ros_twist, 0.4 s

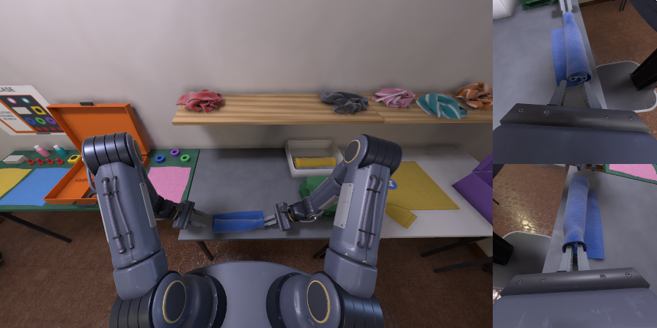R 355 -86 35, -1 77 -64, 97 18 19, 8. L 354 187 58, 1 -77 -64, -97 16 -20, 33. Base. Head 0 48. Camera 52 0 773, 67 0 -74, 0 -100 0

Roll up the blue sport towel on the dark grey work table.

right_twist: {linear: {x: 0.000, y: 0.000, z: 0.000}, angular: {x: 0.00, y: 0.00, z: 0.00}}
right_gripper: {position: 0.005}
left_twist: {linear: {x: -0.001, y: 0.004, z: 0.008}, angular: {x: 0.00, y: -0.42, z: -0.36}}
left_gripper: {position: 0.038}
cmd_vel: {linear: {x: 0.000, y: 0.000}, angular: {z: 0.000}}
head: {pan: 0.00, tilt: 0.00}
